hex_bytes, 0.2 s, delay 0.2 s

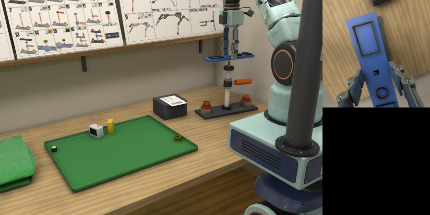R 288 296 1377, 0 100 -1, -37 1 93, 53. Base. Camera 568, -1 36 93, 100 2 0

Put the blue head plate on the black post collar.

7FF805870800800800AEC800800800
